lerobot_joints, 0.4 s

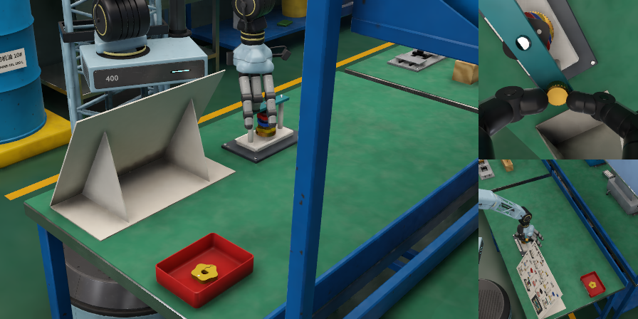R joints -15 16 18 127 -10 37 47, 486 252 978, 2 0 -100, 99 -13 2, 18, tips 0 -22 157, 30 105 171, 0 19 159, -30 104 171. Torso joints 485. Base. Camera 1905 -309 1640, -83 31 -47, 34 94 2
{"j1.pos": -15.0, "j2.pos": 16.3, "j3.pos": 18.0, "j4.pos": 126.8, "j5.pos": -9.5, "j6.pos": 37.3, "j7.pos": 47.3, "grip.pos": 12, "thumb_x.pos": 0.0, "thumb_y.pos": -22.4, "thumb_z.pos": 156.7, "index_x.pos": 30.3, "index_y.pos": 105.1, "index_z.pos": 171.2, "middle_x.pos": 0.0, "middle_y.pos": 18.5, "middle_z.pos": 159.1, "ring_x.pos": -30.3, "ring_y.pos": 104.0, "ring_z.pos": 171.4, "t1.pos": 484.8, "forward.pos": 0.0, "left.pos": 0.0, "turn_left.pos": 0.0}

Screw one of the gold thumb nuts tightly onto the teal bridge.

{"j1.pos": -22.1, "j2.pos": 16.3, "j3.pos": 10.6, "j4.pos": 126.4, "j5.pos": -7.2, "j6.pos": 38.1, "j7.pos": 78.0, "grip.pos": 2, "thumb_x.pos": 0.0, "thumb_y.pos": -12.0, "thumb_z.pos": 151.6, "index_x.pos": 30.3, "index_y.pos": 98.1, "index_z.pos": 175.2, "middle_x.pos": 0.0, "middle_y.pos": 0.8, "middle_z.pos": 150.5, "ring_x.pos": -30.3, "ring_y.pos": 94.5, "ring_z.pos": 176.8, "t1.pos": 484.3, "forward.pos": 0.1, "left.pos": 0.0, "turn_left.pos": 0.0}
